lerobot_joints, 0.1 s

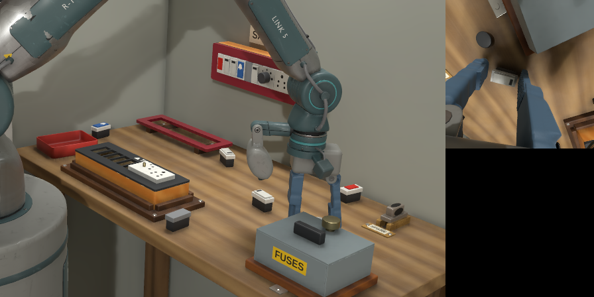R joints 5 40 103 0 38 -75, 579 -45 26, -1 0 -100, -94 33 1, 57. Torso joints 139. Camera -10 -1122 581, 35 88 -33, 93 -35 7
{"j1.pos": 4.6, "j2.pos": 40.1, "j3.pos": 102.6, "j4.pos": -0.2, "j5.pos": 37.7, "j6.pos": -75.3, "grip.pos": 63, "t1.pos": 139.4}

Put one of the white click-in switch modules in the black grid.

{"j1.pos": 4.7, "j2.pos": 40.1, "j3.pos": 102.6, "j4.pos": -0.1, "j5.pos": 37.8, "j6.pos": -75.4, "grip.pos": 19, "t1.pos": 139.4}
